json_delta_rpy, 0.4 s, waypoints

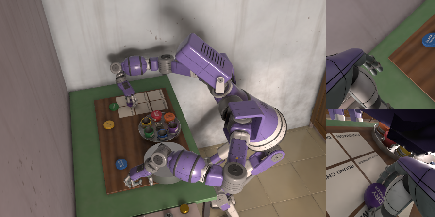R 532 -365 25, 0 0 -100, -42 91 0, 53, tips 15 11 125, 24 79 126, 6 80 126, -10 40 66. L 559 301 117, 0 0 -100, -99 17 0, 79, tips 15 1 125, 24 -93 126, 6 -94 126, -10 -40 66. Base. Camera 572 1262 1396, -10 -74 -67, -98 18 -5

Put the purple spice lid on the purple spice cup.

{"right": {"position": {"x": 0.3, "y": -0.8, "z": -1.4}, "grip": 0.39, "thumb": {"thumb_x": 0.5, "thumb_y": 16.1, "thumb_z": -2.0}, "index": {"index_x": -1.5, "index_y": -6.7, "index_z": -1.0}, "middle": {"middle_x": 0.0, "middle_y": -6.6, "middle_z": -1.9}, "ring": {"ring_x": 0.0, "ring_y": 0.0, "ring_z": -4.3}}, "left": {"position": {"x": 0.2, "y": -0.1, "z": -0.1}, "grip": 0.83, "thumb": {"thumb_x": 0.1, "thumb_y": 0.4, "thumb_z": 0.0}, "index": {"index_x": 0.0, "index_y": -0.2, "index_z": 0.0}, "middle": {"middle_x": 0.0, "middle_y": -0.2, "middle_z": 0.0}, "ring": {"ring_x": 0.0, "ring_y": 0.1, "ring_z": -0.3}}, "base": {"forward": -0.1, "left": -0.1, "turn_left": 0.0}}
